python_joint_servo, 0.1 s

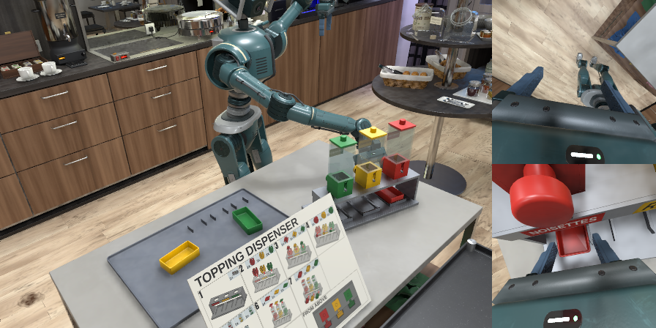R joints 74 27 -96 55 -135 64 87, 673 -308 41, 46 -40 -79, -66 -75 0, 68. L joints 155 65 -114 116 -50 111 -128, 300 291 430, 0 0 -100, 0 -100 0, 110. Torso joints 493. Base. Camera 783 -1552 831, -39 77 -50, 90 42 -6
right.servo_j([1.290, 0.464, -1.682, 0.965, -2.348, 1.112, 1.526])
right.gripper.move(0.068)
left.servo_j([2.713, 1.128, -1.998, 2.017, -0.875, 1.929, -2.225])
left.gripper.move(0.110)
torso.move(0.493)
base.move(0.000, 0.000, 0.000)

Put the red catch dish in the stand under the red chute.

right.servo_j([1.290, 0.462, -1.680, 0.961, -2.342, 1.113, 1.520])
